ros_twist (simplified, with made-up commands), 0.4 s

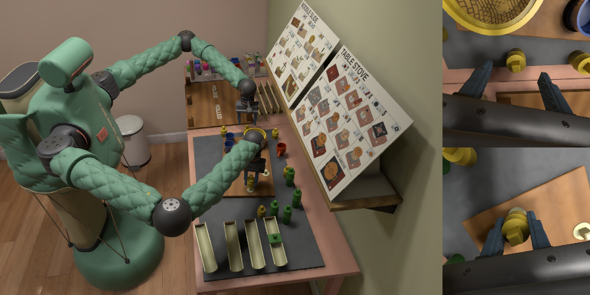R 795 -122 78, -3 -20 -98, -99 16 0, 32. L 777 293 94, 0 0 -100, -99 10 0, 70. Camera 769 -1113 1155, -7 75 -66, 100 6 -4

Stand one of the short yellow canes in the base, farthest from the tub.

right_twist: {linear: {x: 0.000, y: 0.000, z: -0.054}, angular: {x: 0.01, y: -0.01, z: 0.02}}
right_gripper: {position: 0.022}
left_twist: {linear: {x: -0.001, y: -0.001, z: 0.001}, angular: {x: 0.00, y: 0.00, z: 0.00}}
left_gripper: {position: 0.070}
